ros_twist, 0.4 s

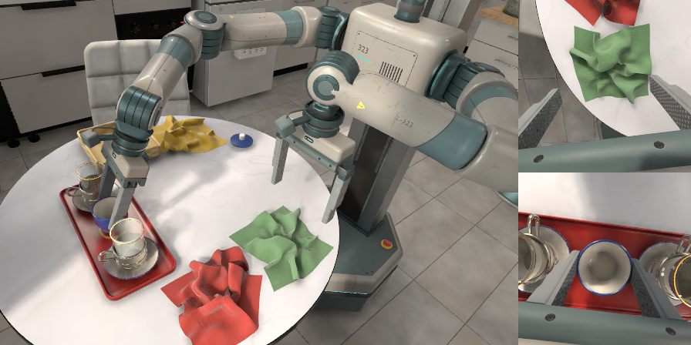R 878 -152 796, 37 -5 -93, -13 -99 0, 71. L 599 149 917, 0 -1 -100, 0 -100 1, 128. Camera 1058 428 1409, -58 -50 -64, -72 69 11

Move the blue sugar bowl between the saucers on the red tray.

right_twist: {linear: {x: 0.001, y: 0.001, z: -0.025}, angular: {x: 0.00, y: 0.00, z: 0.00}}
right_gripper: {position: 0.068}
left_twist: {linear: {x: 0.000, y: 0.000, z: 0.000}, angular: {x: 0.00, y: 0.00, z: 0.00}}
left_gripper: {position: 0.128}
